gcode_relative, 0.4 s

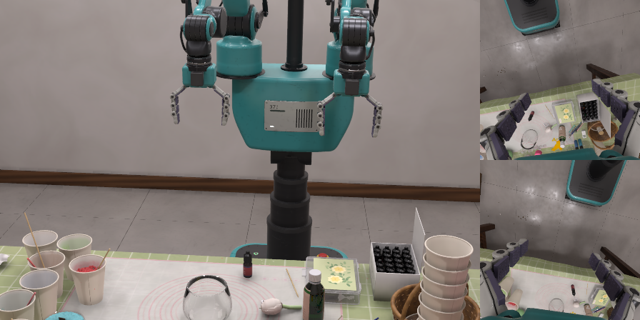R 489 -237 1002, 0 0 -100, 0 100 0, 116. L 596 150 1020, 0 0 -100, 0 100 0, 116. Camera 2219 42 1585, -93 -9 -37, -10 100 0

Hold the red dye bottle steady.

T1 G91 G1 X0.1 Y0.0 Z-40.7
T2 G91 G1 X0.1 Y-0.3 Z-40.7
